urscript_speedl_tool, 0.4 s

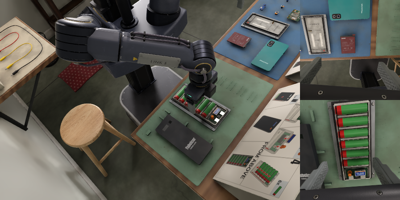R 47 660 382, 0 100 0, 68 0 73, 87. L 259 508 695, 0 100 0, -77 0 -64, 110. Base. Camera 742, -17 84 52, 98 20 0

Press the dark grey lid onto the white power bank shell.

speedl(in_tool([-0.034, -0.216, -0.029, 0.00, 0.00, 0.00]), a=5) # right
rq_move(33) # right
speedl(in_tool([0.000, 0.000, 0.000, 0.00, 0.00, 0.00]), a=5) # left
rq_move(0) # left
set_base([0.000, 0.000, 0.000])
